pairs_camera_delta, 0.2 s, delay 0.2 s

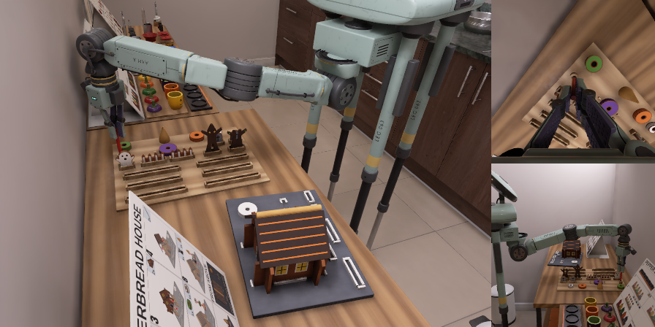R -373 -91 978, -3 81 59, 47 -51 72, 8. Base. Camera 618, 3 -81 -59

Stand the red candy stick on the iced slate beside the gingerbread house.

position x=+47 y=-32 z=-54 grip=+1
